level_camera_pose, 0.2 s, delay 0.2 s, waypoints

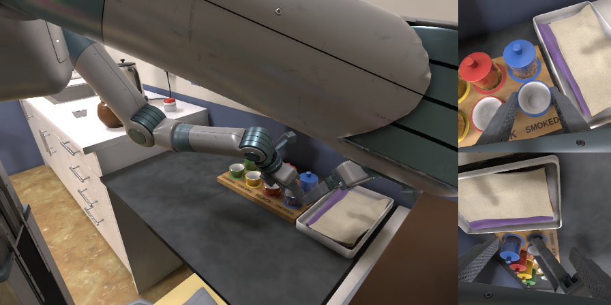R 243 418 575, -25 80 54, -91 0 -43, 128. L 178 494 678, 48 82 31, 55 0 -83, 58. Base. Camera 1331, -2 45 89, 100 4 0
R561605394475580554409500457128 L544624419548582531555500417058 B500500500

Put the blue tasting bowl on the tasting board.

R561605394475580554410500457128 L544625420548582531555500417056 B499501500
